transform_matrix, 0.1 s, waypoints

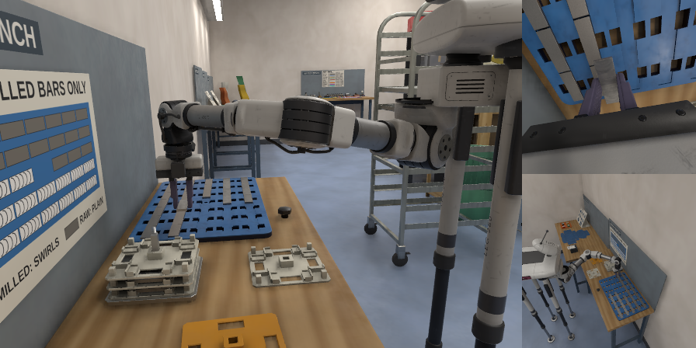R 819 65 79, 0 0 -100, -97 -26 0, 24. Base. Camera 462 926 377, 17 -95 -24, -99 -17 -3
matrix: 0.258 -0.966 -0.001 0.819 -0.966 -0.258 -0.002 0.065 0.002 0.001 -1.000 0.079; gripper: 0.024
base: 0.000 0.000 0.000

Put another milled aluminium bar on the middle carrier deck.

matrix: 0.259 -0.966 -0.003 0.824 -0.966 -0.259 -0.002 0.118 0.001 0.003 -1.000 0.087; gripper: 0.014
base: -0.001 0.000 0.000
